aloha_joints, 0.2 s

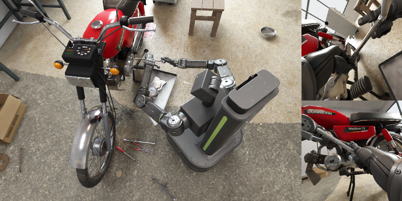R joints 57 42 -78 81 44 27 69, 621 -71 309, 23 94 -26, 76 -1 65, 0, tips 53 81 66, 19 38 47, 4 40 52, -10 36 43, -24 38 43. L joints 68 12 -57 72 39 -57 4, 690 -13 328, 38 4 -92, -69 68 -25, 0, tips 10 -44 100, 17 -27 98, 5 -39 51, -8 -36 47, -19 -35 43. Torso joints 38. Base. Camera -215 487 1551, 43 -22 -88, -57 -82 -7
[1.184, 0.214, -1.000, 1.263, 0.678, -0.993, 0.068, 0.00, 0.010, -0.044, 0.100, 0.017, -0.027, 0.098, 0.005, -0.039, 0.051, -0.008, -0.036, 0.047, -0.019, -0.035, 0.043, 0.987, 0.734, -1.354, 1.411, 0.770, 0.468, 1.207, 0.00, 0.053, 0.081, 0.066, 0.019, 0.038, 0.047, 0.004, 0.040, 0.052, -0.010, 0.036, 0.043, -0.024, 0.038, 0.043, 0.038, 0.000, 0.000, 0.000]

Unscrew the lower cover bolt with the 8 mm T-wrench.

[1.212, 0.091, -1.034, 1.021, 0.708, -0.958, -0.020, 0.00, 0.025, -0.083, 0.063, 0.023, -0.005, 0.077, 0.005, -0.038, 0.053, -0.008, -0.036, 0.047, -0.019, -0.036, 0.043, 1.012, 0.672, -1.440, 1.190, 0.676, 0.626, 1.266, 0.00, 0.054, 0.080, 0.067, 0.019, 0.040, 0.046, 0.004, 0.042, 0.049, -0.010, 0.039, 0.040, -0.024, 0.039, 0.042, 0.038, 0.000, 0.000, 0.000]
